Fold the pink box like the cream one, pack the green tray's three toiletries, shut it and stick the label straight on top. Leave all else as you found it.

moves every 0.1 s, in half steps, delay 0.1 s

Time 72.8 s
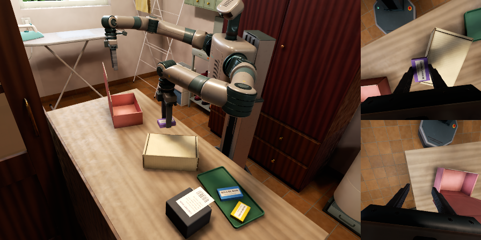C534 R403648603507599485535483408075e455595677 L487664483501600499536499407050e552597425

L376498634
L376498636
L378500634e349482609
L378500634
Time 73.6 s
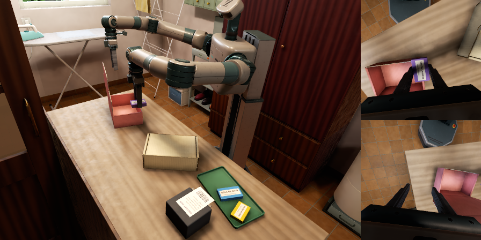C534 R403648603507599485535483408075e455595677 L448664525502600500536499407050e503590457

L378500632e403506655
L378502632
L384508626
L409524597
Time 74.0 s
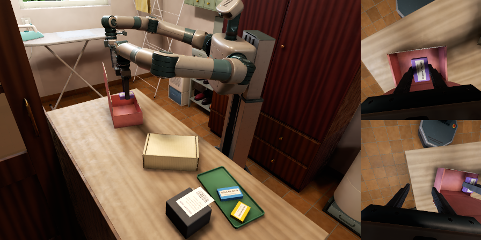C534 R403648603507599484535483408075e455595677 L428664546501600500536499407050e487590480

L440538562
L469536527
hold
hold
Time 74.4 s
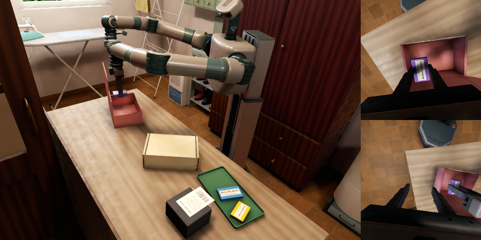C534 R403648603507599484535483408075e455595677 L418670557501600500536499407050e479595497

hold
hold
hold
hold
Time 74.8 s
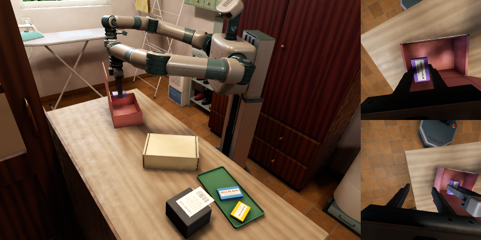C534 R403648603507599484535483408075e455595677 L418670557500600500536500407050e479596497

hold
L504498494
hold
L504498494
hold
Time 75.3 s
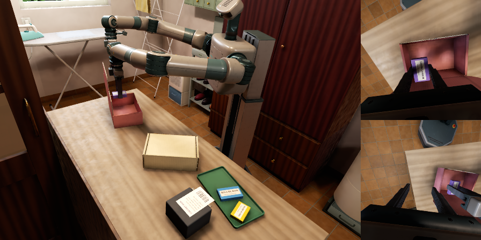C534 R403648603507599484535483408075e455595677 L418670556500600500536500407050e479596497

hold
hold
L500518500
L498540502500502500500
L498568502e492542510
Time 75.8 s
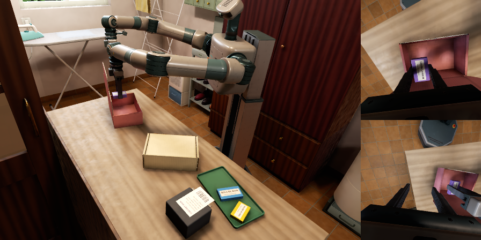C534 R403648603507599484535483408075e455595677 L418671556500600500536500407050e479596496

L498584500e490550512
L500594498500502500500e492554510
L502596498
L504576498
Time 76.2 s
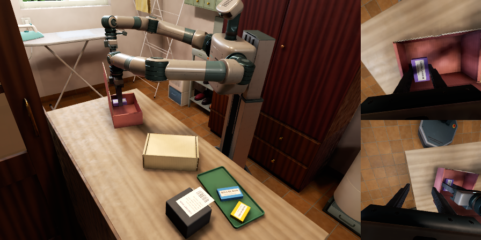C534 R403648603507599484535483408075e455595677 L417685556501600500535499406050e478603498

L504554498
L504528500
hold
L502502498
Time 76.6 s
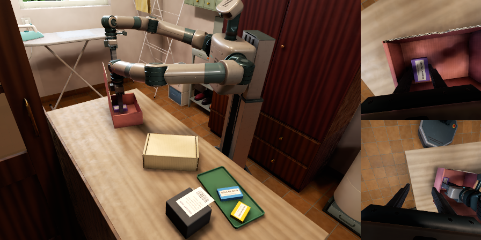C534 R403648603507599484535483408075e455595677 L417694556501600500535500406050e477609498

hold
L502498498
hold
L502498500500500500509
hold
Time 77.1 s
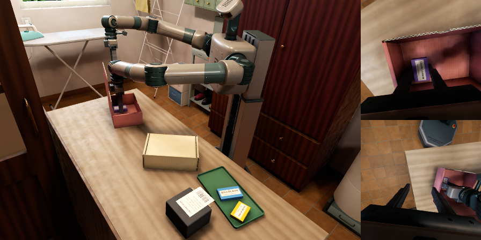C534 R403648603507599484535483408075e455595677 L417694556500600500535500406050e477610498

hold
L504498498
L504482498
L504456498
L502412498
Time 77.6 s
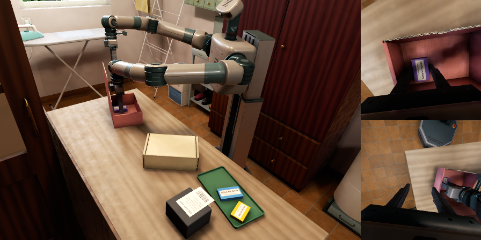C534 R403648603507599484535483408075e455595677 L417694556501600500535499406059e477610498

L502370498e506428500
L515350484e515412482
L541356457
L574390424
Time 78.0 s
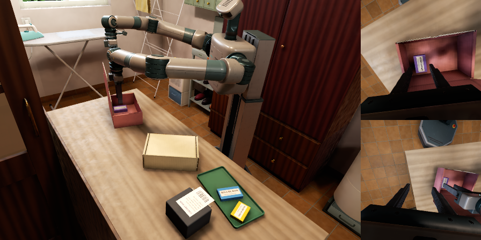C534 R403648603507599484535483408075e455594677 L418675555500600500535500406059e478600497

L599434393
L616468374e575478352
L624490364e589490345
L628498362e599492351
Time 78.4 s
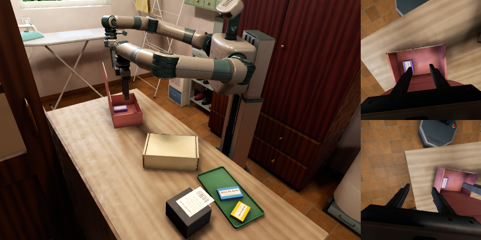C534 R403648603507599484535483408075e455595677 L432664539499600500535500406059e487591479

L630500362
L630500364
L630500364500502498500
L630502362500504498503
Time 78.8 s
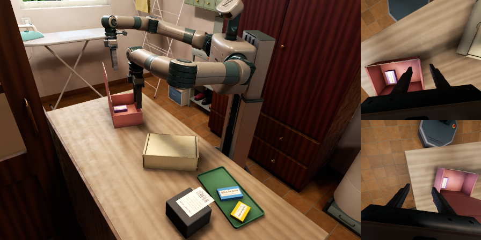C534 R403648603507599484535483408075e455595677 L452663518499600500535500406059e504589455

L630502362e647518385
L630502362500504498500e657518395
L630500364500504498500
L628500364500504498500
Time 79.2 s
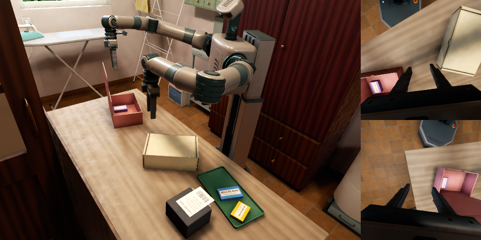C534 R403648603507599484535483408075e455595677 L472664496499600500533500406062e528592436

L628500364500504498500
L628502364498504498503
L628500364498506498500
L628500364498506498500
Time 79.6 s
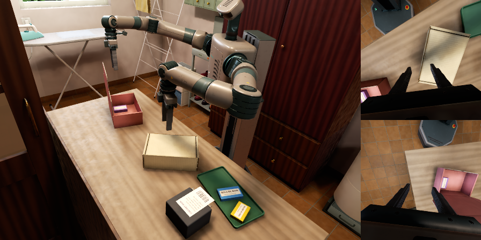C534 R403648603507599484535483408075e455595677 L492664475499600500531501405065e556598423

L628500364500506498500
L630500364
L630500364498504498500
L630500364498504498503
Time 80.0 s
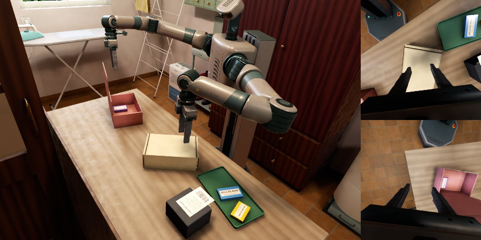C534 R403648603507599484535483408075e455595677 L512664453499600501528501404065e587607420

L628500364498506498500e645562532
L628500364e629560536
L628500364498506498500e617546540
L630502366e615516544
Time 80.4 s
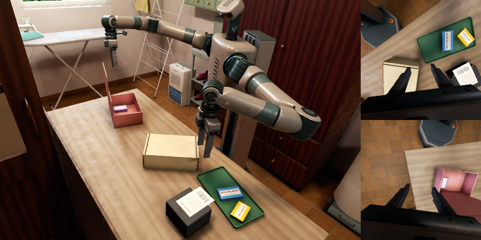C534 R403648603507599484535483408075e455595677 L532664432499600501525501403068e612617424

L630506364498504498500e607476545
L618530378498504498500e595462543
L595572399e573468536
L564600432e549486527
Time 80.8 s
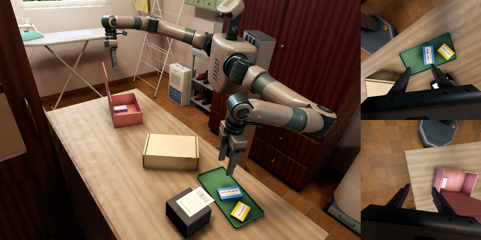C534 R403648603507599485535483408075e455595676 L551666412500600502523502403068e630618432

L537608461498502498500e526500515
L517584483
L508550496498502500500
hold
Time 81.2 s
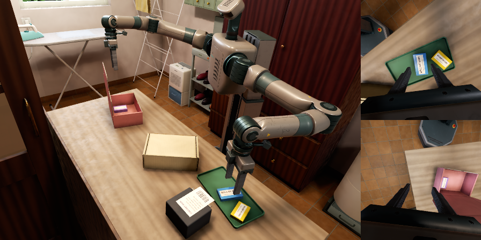C534 R403648603507599485536483408075e455595676 L557682405500600501522501402068e636616435

hold
hold
hold
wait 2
L500496504
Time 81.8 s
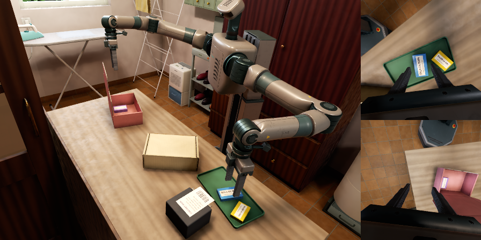C534 R403648603507599485535483408075e455595676 L557684405500600500521500402068e637617435

L500496506
hold
hold
hold
L498526504500500500497
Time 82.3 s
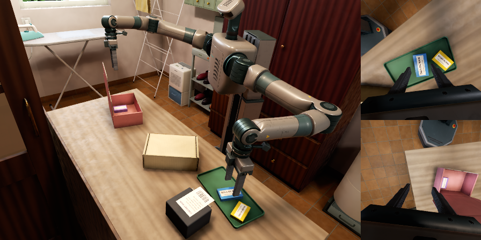C534 R403648603507599485535483408075e455594676 L557683406500600500521500402068e637617435

L496550504500502500496
L496564504
L498556504
L500536504
